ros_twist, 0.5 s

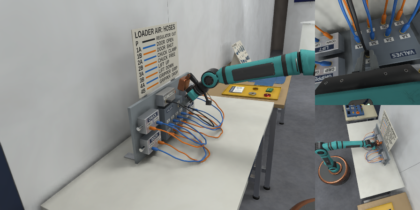R 823 180 169, 69 17 -70, -23 97 0, 13. Camera 63 1135 650, 66 -66 -36, -73 -68 -8

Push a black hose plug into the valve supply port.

twist: {linear: {x: 0.010, y: 0.002, z: 0.001}, angular: {x: 0.00, y: 0.01, z: 0.00}}
gripper: {position: 0.000}
